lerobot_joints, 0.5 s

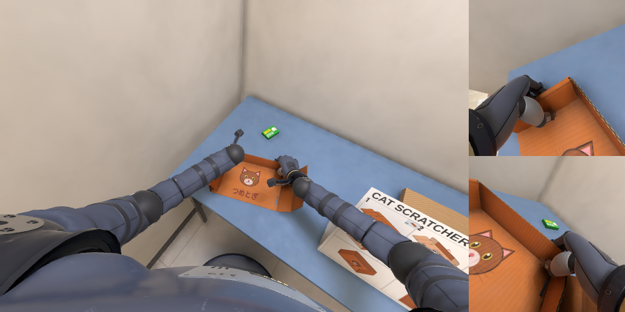R joints 28 25 -68 72 -18 -27 81, 566 -81 17, 26 20 -95, 94 19 29, 0, tips 18 43 123, 22 57 124, 4 51 125, -11 47 119, -28 53 110. L joints 25 11 -46 71 -3 -92 125, 518 159 20, 12 -17 -98, -14 -98 15, 22, tips 16 -26 124, 21 -63 124, 4 -64 124, -13 -62 121, -28 -63 109. Torso joints 853. Base. Head 12 57. Camera 118 15 771, 53 11 -84, 21 -98 0
{"right_j1.pos": 28.5, "right_j2.pos": 25.1, "right_j3.pos": -68.0, "right_j4.pos": 72.3, "right_j5.pos": -18.2, "right_j6.pos": -26.5, "right_j7.pos": 81.2, "right_grip.pos": 0, "right_thumb_x.pos": 17.6, "right_thumb_y.pos": 43.3, "right_thumb_z.pos": 122.8, "right_index_x.pos": 22.2, "right_index_y.pos": 57.1, "right_index_z.pos": 124.2, "right_middle_x.pos": 3.9, "right_middle_y.pos": 50.6, "right_middle_z.pos": 124.7, "right_ring_x.pos": -11.5, "right_ring_y.pos": 47.2, "right_ring_z.pos": 119.1, "right_little_x.pos": -28.1, "right_little_y.pos": 52.9, "right_little_z.pos": 109.6, "left_j1.pos": 25.0, "left_j2.pos": 10.5, "left_j3.pos": -46.2, "left_j4.pos": 70.7, "left_j5.pos": -2.9, "left_j6.pos": -91.5, "left_j7.pos": 124.8, "left_grip.pos": 23, "left_thumb_x.pos": 16.1, "left_thumb_y.pos": -26.2, "left_thumb_z.pos": 124.1, "left_index_x.pos": 20.6, "left_index_y.pos": -63.2, "left_index_z.pos": 124.4, "left_middle_x.pos": 4.2, "left_middle_y.pos": -63.7, "left_middle_z.pos": 124.2, "left_ring_x.pos": -12.7, "left_ring_y.pos": -62.4, "left_ring_z.pos": 121.2, "left_little_x.pos": -27.9, "left_little_y.pos": -62.8, "left_little_z.pos": 109.4, "t1.pos": 853.1, "forward.pos": 0.0, "left.pos": 0.0, "turn_left.pos": 0.0, "pan.pos": 12.0, "tilt.pos": 57.3}

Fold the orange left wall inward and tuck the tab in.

{"right_j1.pos": 28.2, "right_j2.pos": 25.2, "right_j3.pos": -67.6, "right_j4.pos": 72.2, "right_j5.pos": -18.8, "right_j6.pos": -26.4, "right_j7.pos": 81.5, "right_grip.pos": 0, "right_thumb_x.pos": 10.2, "right_thumb_y.pos": 75.4, "right_thumb_z.pos": 104.5, "right_index_x.pos": 19.5, "right_index_y.pos": 38.2, "right_index_z.pos": 114.4, "right_middle_x.pos": 5.2, "right_middle_y.pos": 36.7, "right_middle_z.pos": 115.8, "right_ring_x.pos": -10.5, "right_ring_y.pos": 41.2, "right_ring_z.pos": 115.1, "right_little_x.pos": -28.0, "right_little_y.pos": 52.8, "right_little_z.pos": 109.6, "left_j1.pos": 23.9, "left_j2.pos": 12.3, "left_j3.pos": -43.8, "left_j4.pos": 73.1, "left_j5.pos": 0.4, "left_j6.pos": -89.5, "left_j7.pos": 123.1, "left_grip.pos": 6, "left_thumb_x.pos": 17.0, "left_thumb_y.pos": -49.8, "left_thumb_z.pos": 116.8, "left_index_x.pos": 20.9, "left_index_y.pos": -52.6, "left_index_z.pos": 121.8, "left_middle_x.pos": 4.2, "left_middle_y.pos": -60.0, "left_middle_z.pos": 123.2, "left_ring_x.pos": -12.2, "left_ring_y.pos": -59.9, "left_ring_z.pos": 120.8, "left_little_x.pos": -27.9, "left_little_y.pos": -61.6, "left_little_z.pos": 109.4, "t1.pos": 853.1, "forward.pos": 0.0, "left.pos": 0.0, "turn_left.pos": 0.0, "pan.pos": 12.0, "tilt.pos": 57.3}
